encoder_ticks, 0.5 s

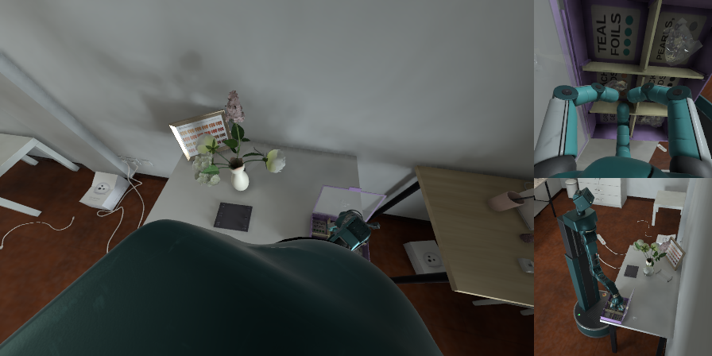R joints 14 1 108 10 -70 164, 440 -73 41, 0 0 -100, -100 -2 0, 15, tips 0 -16 136, 14 8 136, -14 8 136. Torso joints 679. Base. Head 38 58. Camera 84 42 809, 42 33 -85, 62 -79 0
2211,2054,3276,2167,1255,3917,15,0,-16,136,14,8,136,-14,8,136,679,0,0,2048,2481,2708

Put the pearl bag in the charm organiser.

2167,2074,3457,2171,1085,3795,15,0,-17,136,14,8,136,-14,8,137,679,0,0,2048,2481,2708
